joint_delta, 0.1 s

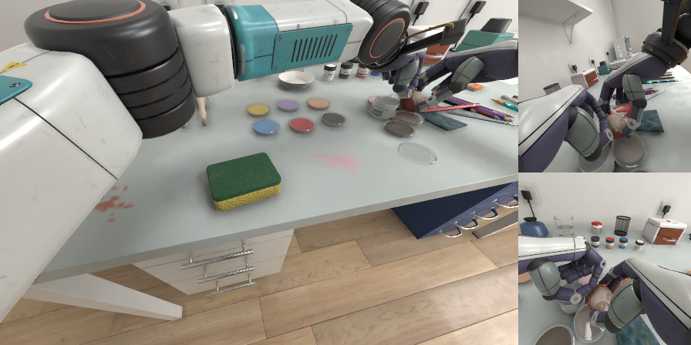R joints -11 77 59 111 89 -69 45, 548 -446 40, 21 49 -85, 92 -39 0, 42, tips 15 16 122, 24 74 123, 6 71 123, -8 29 65, -17 31 56. L joints 122 -18 -89 63 85 -31 44, 555 -428 49, -14 -52 -84, -61 71 -34, 0, tips 18 -41 103, 20 -51 102, 7 -32 72, -8 -28 67, -17 -31 58. Torso joints 64. Camera 243 -17 209, 67 -15 -73, -21 -98 0

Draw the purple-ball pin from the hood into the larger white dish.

R499499499501499501500486t501518497i499490499m500490497r500500500l500500500 L500500501500501500499500t501495497i501504498m500500498r500500497l500500500
